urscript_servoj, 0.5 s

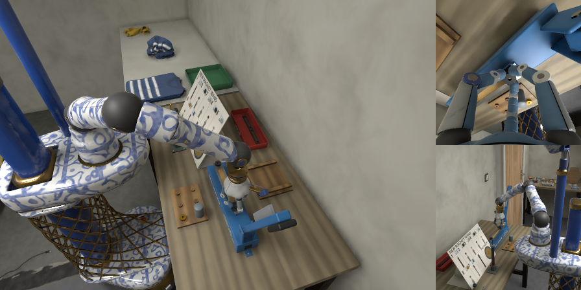R joints 63 59 42 87 -47 52 157, 491 -308 864, 0 -1 -100, -95 -32 0, 17, tips 0 -14 144, 16 0 144, -8 18 144. Torso joints 582. Base. Camera 294 -781 1642, 20 70 -69, 95 -30 -2
servoj([1.0921, 1.0267, 0.7349, 1.5245, -0.8192, 0.9101, 2.7416])
rq_move(225)
set_thumb([0.000, -0.014, 0.144])
set_index([0.016, 0.000, 0.144])
set_middle([-0.008, 0.018, 0.144])
set_torso([0.582])
set_base([0.000, 0.000, 0.0000])

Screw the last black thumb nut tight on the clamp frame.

servoj([1.0945, 1.0198, 0.7355, 1.5299, -0.8157, 0.9126, 2.7477])
rq_move(222)
set_thumb([0.000, -0.015, 0.144])
set_index([0.017, 0.000, 0.144])
set_middle([-0.009, 0.019, 0.144])
set_base([0.000, 0.000, -0.0003])
